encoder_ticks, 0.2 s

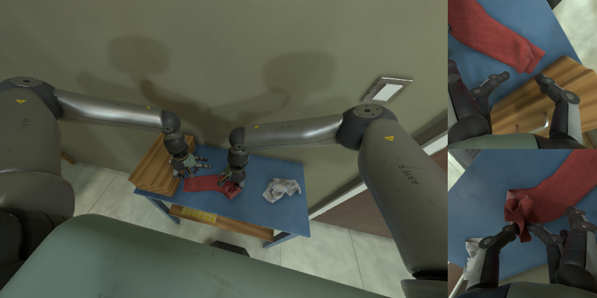R joints 89 2 -115 94 -65 -3 123, 441 43 74, 1 1 -100, 52 86 1, 1, tips 0 -10 145, 23 78 145, 0 8 146, -23 77 145. L joints 97 52 -121 119 -65 -9 107, 425 260 102, 1 -1 -100, -68 74 -2, 44, tips 0 32 145, 23 -102 129, 0 -30 147, -23 -103 129. Torso joints 787. Base. Camera 129 20 727, 60 14 -79, 23 -97 0
3065,2067,742,3113,1313,2015,3444,1,0,-10,145,23,78,145,0,8,146,-23,77,145,3147,2638,674,3405,1314,1945,3265,44,0,32,145,23,-102,129,0,-30,147,-23,-103,129,787,0,0,2048

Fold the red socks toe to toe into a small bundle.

3052,2022,730,3047,1318,2035,3383,0,0,16,131,23,77,145,0,-27,123,-23,77,145,3147,2637,674,3406,1314,1945,3267,44,0,32,145,23,-103,130,0,-30,147,-23,-103,129,787,0,0,2048
